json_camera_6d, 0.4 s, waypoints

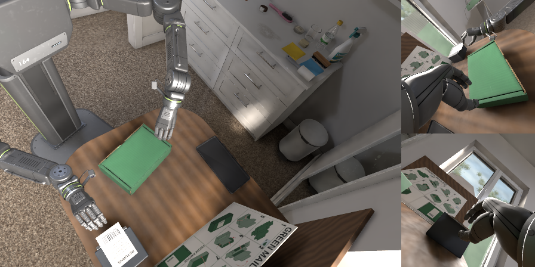R -315 277 717, 51 83 22, 52 -9 -85, 25, tips 13 20 105, 18 58 105, 4 58 105, -11 59 102, -23 61 92. L -148 -12 841, -22 48 85, 24 -82 52, 35, tips 12 -16 105, 17 -63 106, 3 -63 106, -10 -64 102, -23 -66 92. Base. Camera 888, 22 -47 -86
{"right": {"position": [-0.315, 0.277, 0.717], "rotation": [0.687, -0.552, 0.473, 0.516, -0.088, -0.852], "gripper": 0.025, "thumb": [0.013, 0.020, 0.105], "index": [0.018, 0.058, 0.105], "middle": [0.004, 0.058, 0.105], "ring": [-0.011, 0.059, 0.102], "little": [-0.023, 0.061, 0.092]}, "left": {"position": [-0.148, -0.012, 0.841], "rotation": [-0.946, -0.317, -0.061, 0.241, -0.819, 0.521], "gripper": 0.035, "thumb": [0.012, -0.016, 0.105], "index": [0.017, -0.063, 0.106], "middle": [0.003, -0.063, 0.106], "ring": [-0.010, -0.064, 0.102], "little": [-0.023, -0.066, 0.092]}, "base": [0.000, 0.000, 0.000]}

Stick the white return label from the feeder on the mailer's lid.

{"right": {"position": [-0.288, 0.311, 0.706], "rotation": [0.686, -0.553, 0.473, 0.517, -0.087, -0.852], "gripper": 0.025, "thumb": [0.012, 0.020, 0.104], "index": [0.018, 0.058, 0.105], "middle": [0.004, 0.058, 0.105], "ring": [-0.011, 0.060, 0.102], "little": [-0.023, 0.062, 0.092]}, "left": {"position": [-0.148, -0.012, 0.841], "rotation": [-0.946, -0.317, -0.061, 0.241, -0.819, 0.520], "gripper": 0.035, "thumb": [0.012, -0.016, 0.105], "index": [0.017, -0.063, 0.106], "middle": [0.003, -0.063, 0.106], "ring": [-0.010, -0.063, 0.102], "little": [-0.024, -0.066, 0.092]}, "base": [0.000, 0.000, 0.000]}
